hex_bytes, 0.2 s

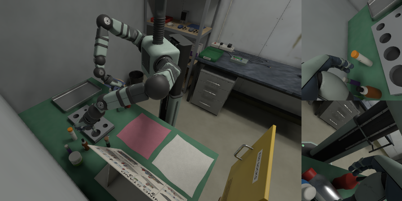R -201 685 800, 3 99 -10, 96 0 28, 61, tips 12 3 105, 20 77 105, 5 76 105, -8 34 56. L -306 651 456, 0 100 0, 99 0 -15, 77, tips 12 5 105, 20 -84 105, 5 -84 106, -8 -34 56. Base. Camera 801, 3 68 73, 100 -4 0

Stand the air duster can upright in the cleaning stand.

80B7F786C8008008004017FF8108008008008008007F18008008008008008008008008008000D9800800800800800800800800800800800800800800800
